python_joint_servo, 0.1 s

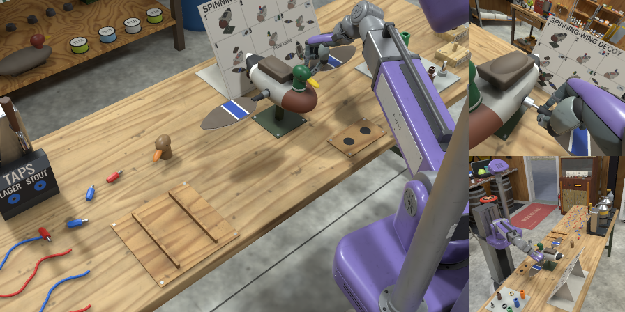R joints 18 96 90 32 -74 -32, 674 -76 136, -10 26 -96, 96 29 -2, 0, tips 18 38 122, 17 62 122, 7 32 70, -8 29 64, -17 31 56. Torso joints 585. Base. Camera -360 667 1043, 64 -30 -71, -44 -90 -1
arm.servo_j([0.312, 1.680, 0.090, 0.565, -1.295, -0.553])
arm.gripper.move(0.000)
arm.move_thumb(0.018, 0.038, 0.122)
arm.move_index(0.017, 0.062, 0.122)
arm.move_middle(0.007, 0.032, 0.070)
arm.move_ring(-0.008, 0.029, 0.064)
arm.move_little(-0.017, 0.031, 0.056)
torso.move(0.585)
base.move(0.000, 0.000, 0.000)

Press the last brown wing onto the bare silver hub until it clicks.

arm.servo_j([0.301, 1.682, 0.088, 0.557, -1.292, -0.546])
arm.move_thumb(0.019, 0.057, 0.114)
arm.move_index(0.019, 0.044, 0.117)
arm.move_middle(0.007, 0.032, 0.071)
arm.move_ring(-0.008, 0.029, 0.062)
arm.move_little(-0.016, 0.031, 0.057)
